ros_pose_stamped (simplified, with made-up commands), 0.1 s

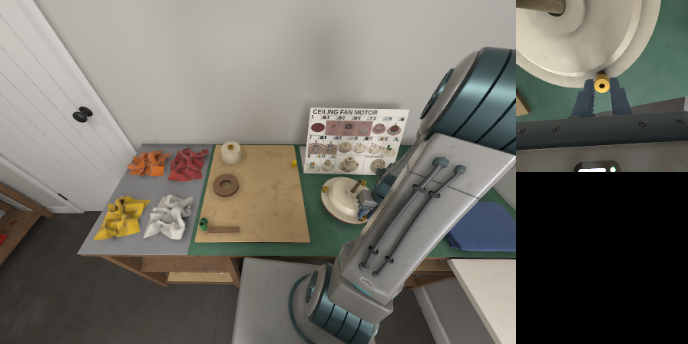R 356 -191 93, 0 0 -100, -5 -100 0, 21. Base. Camera 0 158 717, 64 7 -77, 10 -99 0
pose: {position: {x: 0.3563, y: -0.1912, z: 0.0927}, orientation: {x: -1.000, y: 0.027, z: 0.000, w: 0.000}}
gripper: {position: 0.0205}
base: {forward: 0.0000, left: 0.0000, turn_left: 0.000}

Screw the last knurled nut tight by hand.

pose: {position: {x: 0.3562, y: -0.1913, z: 0.0927}, orientation: {x: -0.979, y: 0.204, z: 0.000, w: 0.000}}
gripper: {position: 0.0355}
